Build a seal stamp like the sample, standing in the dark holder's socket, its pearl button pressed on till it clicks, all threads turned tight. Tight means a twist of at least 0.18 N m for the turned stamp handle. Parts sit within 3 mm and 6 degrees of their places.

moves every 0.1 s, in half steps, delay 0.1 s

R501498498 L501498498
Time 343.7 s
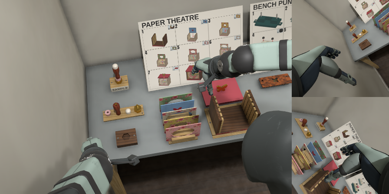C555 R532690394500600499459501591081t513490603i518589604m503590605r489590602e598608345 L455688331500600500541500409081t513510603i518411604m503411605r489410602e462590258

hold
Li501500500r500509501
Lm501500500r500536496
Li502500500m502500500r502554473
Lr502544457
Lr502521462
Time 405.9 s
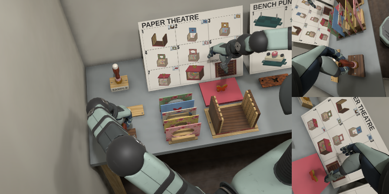C555 R555723440500600499449501586081t513490603i518589604m503590605r489590602e627647395 L462735383488599488429483432021t513478604i520445606m505445605r492464547e479652317

L500500496500610500500
L501500494500610500500
L501500494500608500500
L500500496500598500500
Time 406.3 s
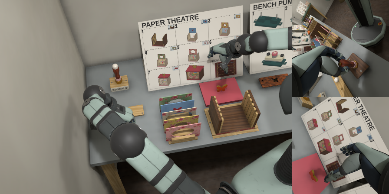C555 R555723440500600499449501586081t513490603i518589604m503590605r489590602e627647395 L462735383483599501402483505021t514478604i520445606m505445605r492464547e480659329

L498500496500584500500
L499500497500566500500
L499500497500550500500
L499500497502528501500t498484495
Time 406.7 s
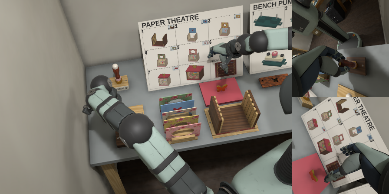C555 R555723440500600499449501586081t513490603i518589604m503590605r489590602e627647395 L462735383488599511424483563021t514478604i520445606m505445605r492464547e484663338

hold
hold
L501500498499494502500t498488497i499507498m500506498
L501500498499490502500t499496499i500502499m500502499
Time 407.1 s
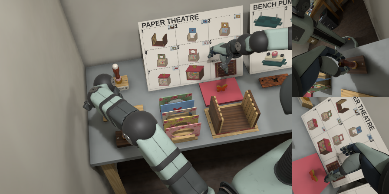C555 R555723440500600499449501586081t513490603i518589604m503590605r489590602e627647395 L462735382489599513432483572021t514478604i520445606m505445605r492464547e486663339

L501500498500488500500t501500500i500499500m500499500
L501498498500484500500t501501500
L503498499502470501500i500499500m500499500
L503500499502450501500t500501500i500499500m500499500
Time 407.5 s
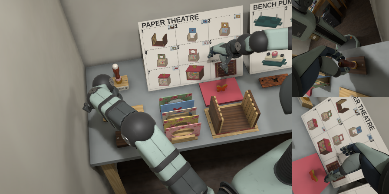C555 R555723440500600499449501586081t513490603i518589604m503590605r489590602e627647395 L462735383488599511426483565024t514480605i520444606m505443605r492464547e485663338

L502500501500422500500t500503500i500497500m500497500
L503498502500398500500t500507500i500492500m500493500r500501502
L502498501499388502500t499505500r500501504
L502498501499386502500r500501504
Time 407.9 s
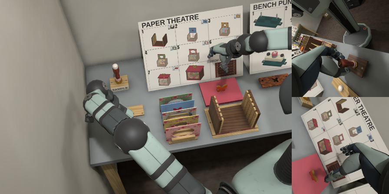C555 R555723440500600499449501586081t513490603i518589604m503590605r489590602e627647395 L462735383483599503403483517030t514483605i520440606m505440605r492464548e481660331

L501496503500388500500i500499500m501499500r500501505e487470439
L499496502500388500500t499500500r500501504
L497498501500388500500r500501503
L497498501500388500500r500500502
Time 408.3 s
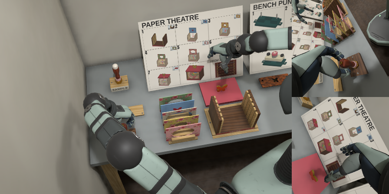C555 R555723440500600499449501586081t513490603i518589604m503590605r489590602e627646395 L462735383487599489423483439037t513486605i520436606m505436605r492466554e478653318

L498498499499386502500
L498498499499386502500
L498498499501386498500
L498500496503388495500
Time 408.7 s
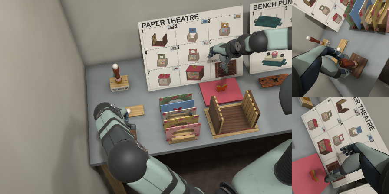C555 R555723440500600499449501586081t513490603i518589604m503590605r489590602e627646395 L461735383499598482494482402037t513486605i520436606m506436605r492466555e482647311

L499502495511390481500e502496492
L500504493524392470500
L501506491538396466500
L504508493547400470500
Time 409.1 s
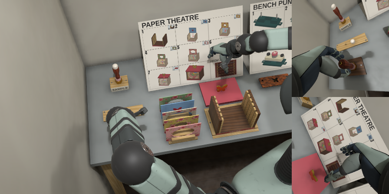C555 R555723440500600499449501586081t513490603i518589604m503590605r489590602e627647395 L462736383522598499566484426037t513486605i520436606m506436605r492466555e483645308

L507508495552410477500
L510506499552420486500
L508506502548430493500e504506541
L505506503542434499500e518506573
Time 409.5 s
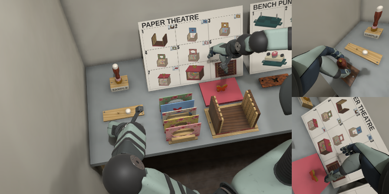C555 R555723440500600499449501586081t513490603i518589604m503590605r489590602e627647395 L462737383522584550597488478037t513486605i520436606m506436605r492466555e479647304

L502504504537438503500
L504504505533440507500
L504502505527440509500
L501500505525438510500
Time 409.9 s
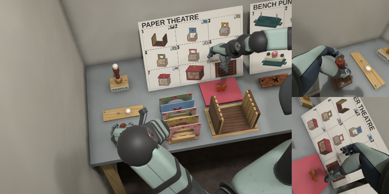C555 R555723440500600499449501586081t513490603i518589604m503590605r489590602e627647395 L462738385491566574597490520037t513486605i520436606m506436605r492466555e488648324

L500500504519438511500
L499500502511448509500
L498500499507462504500e542524540
L498500496502480501500
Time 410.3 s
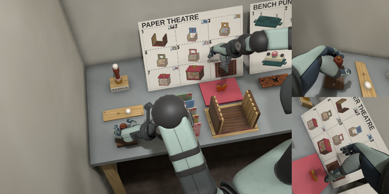C555 R555723440500600499449501586081t513490603i518589604m503590605r489590602e627647395 L461738386456554571582492557037t513486605i520436606m506436605r492466555e506655345

L498498496500494500500
hold
hold
L501500498
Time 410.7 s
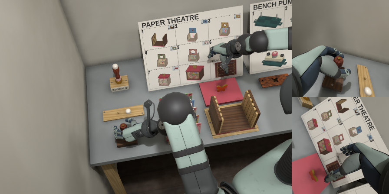C555 R555723440500600499449501586081t513490603i518589604m503590605r489590602e627647395 L460738386449553568576491564037t513486605i520436606m506436605r492466555e508656347

Lt500499500i500502500m500501500
Lt500495500i500506500m500505500
L498500499i500506500
Lt500495500i500507500m500505500
L498500499500502500500t500495500i500507500m500505500
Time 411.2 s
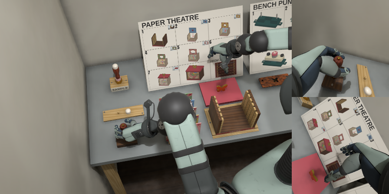C555 R555723440500600499449501586081t513490603i518589604m503590605r489590602e627647395 L460738386449553568576491564028t513482605i520441606m506440605r492466555e508656347

L498500499t500496500i500507500m500505500
Lt500495500i500507500m500505500
L498500499t500495500i500507500m500505500
L498500499500502500500t500495500i500507500m500505500
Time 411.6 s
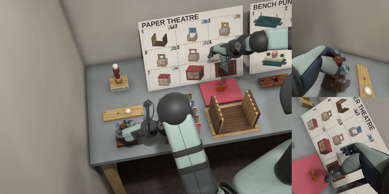C555 R555723440500600499449501586081t513490603i518589604m503590605r489590602e627647395 L460738386450553568577491563016t513476605i520450606m505446605r492466555e508656347

Lt500495500i500507499m500505500
L500500500t500495500i499504499m500505500
L500500500t499498500i499501499m500505500
L500500500500502500500t500500499m500505500
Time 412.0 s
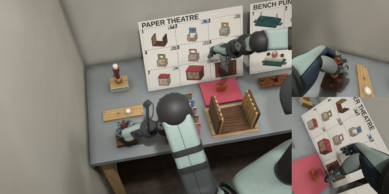C555 R555723440500600499449501586081t513490603i518589604m503590605r489590602e627647395 L460738387451553569578491562006t513472605i520455606m506452605r492466555e508656347

Lt500498500i500501500
L498500499t501486496i499507498m499504497r500500499
Lt503473488i497514494m499509493r500500498
L498500499t504467482i495518491m499512491r500500498
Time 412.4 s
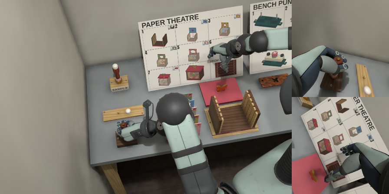C555 R555723440500600499449501586081t513490603i518589604m503590605r489590602e627647395 L460738387451553569578491562000t513469604i520456606m505457604r492466555e507656347

L498500499502502501500t502477489i496513494m499507496r500500498
Lt501481491r500500498
L501498498500506500500r500499498
L504498498500514500500t501477488i497514493m500507496
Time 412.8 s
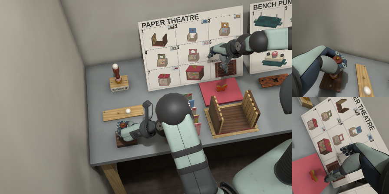C555 R555723440500600499449501586081t513490603i518589604m503590605r489590602e627647395 L459739387452553570579491561000t514465603i519458605m504459602r491464552e507656347

L504498498501526498500t502474486i496516492m500508495r500499498
L504498498501536498500t503472484i496518490m501510494
L504498498501544498500r500500499
L505496496500550500500t501476487i496515492m499506497r500501499
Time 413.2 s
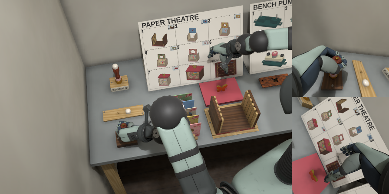C555 R555723440500600499449501586081t513490603i518589604m503590605r489590602e627647395 L461739388468553578590491543000t514464602i520459604m505461601r491462549e503654343

L505496496500550500500t502473485i495516491m499507496
L505496496503546499500r500501499e419484407
L505496496503544499500e428488401
L505494496502542501500r500501499e434498402
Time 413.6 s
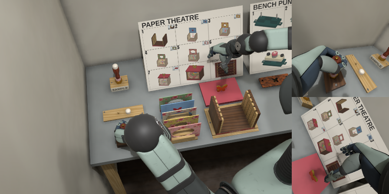C555 R555723440500600499449501586081t513490603i518589604m503590605r489590602e627647395 L462739388497553585599490510000t515464602i520459604m505461601r491463548e489650328

L504492498502542501500e436512407
L504492498500546500500e432528405
L505490499502552501500t500474485m499506497
L505490499503556502500
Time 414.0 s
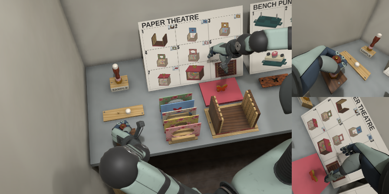C555 R555723440500600499449501586081t513490603i518589604m503590605r489590602e627646395 L464740387523554581597490479000t515463602i520459604m505461601r491463547e476652309

L504488498503558502500
L504488498502554501500m501508495
L504488498502548501500
L505488499502540501500
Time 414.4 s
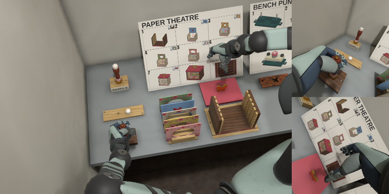C555 R555723440500600499449501586081t513490603i518589604m503590605r489590602e627646395 L465740386551553568583490445000t514463602i520459604m504461602r491464546e467659297

L503488499502530501500m499506496
L503488499502520501500
Lt500475486i495517491m499505498
hold
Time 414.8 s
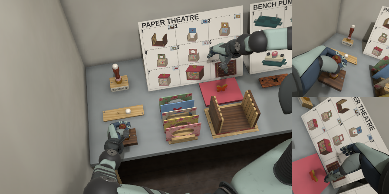C555 R555723440500600499449501586081t513490603i518589604m503590605r489590602e627646395 L466740385562553558573490432000t514463602i520458604m506461601r491464545e466662296

hold
L504498498500500500500t499475486i495519489m498505497
hold
hold
Li495518490m500507495
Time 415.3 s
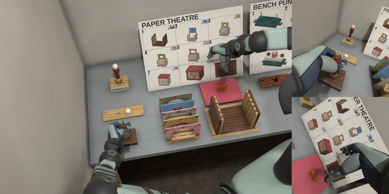C555 R555723440500600499449501586081t513490603i518589604m503590605r489590602e627646395 L466740385561552559573490433000t514463602i519458604m504461602r491464545e465662296

hold
L503496499t499484492i497511494m500505497r500500501
L502492501502504501500t500497499i499502499m499501500
L502490501t499501500i500499500m498499501r500500501
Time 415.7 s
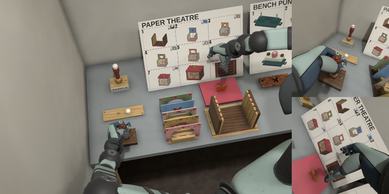C555 R555723440500600499449501586081t513490603i518589604m503590605r489590602e627646395 L466740386561553558573490432000t514464602i519458604m504461602r491464545e466662296

L500490500502500501500t499501499i501499500m500499500r500500501
L499492497500496500500t499501499m500499500r500500501
L500498496500494500500i500499500m500499500r500500499
L500498496499494502500t500503501i500497500m499496500r500500499
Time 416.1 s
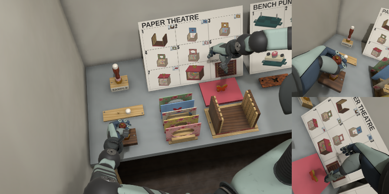C555 R555723440500600499449501586081t513490603i518589604m503590605r489590602e627646395 L465738386561552559573491433000t513466602i520456604m503458603r491464546e466661296

L499500495499494502500t500510502i500489500m499488501r500501502
L498498496t500517502i500486501m499482501r500502507
L499500497500496500500t500519501i500485501m502479501r501504507
L499498497500496500500t500512501i500489501m502487501r500501507
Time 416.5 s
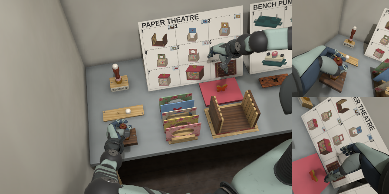C555 R555723440500600499449501586081t513490603i518589604m503590605r489590602e627646395 L465738385559553562576491436015t513475604i520447605m502447604r491465548e466661295

Lt499505500m503495501r500500504
Li500497500
Lr500500501
hold
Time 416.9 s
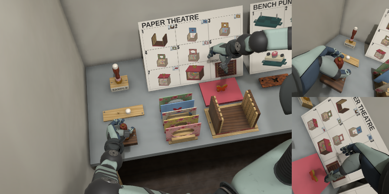C555 R555723440500600499449501586081t513490603i518589604m503590605r489590602e627646395 L464738385557553563577491437038t512486604i520436605m505435605r492466555e466661295

hold
L503490499
L503478499
L501460503495502504500
L496452511490508510500
L486472536477522528500
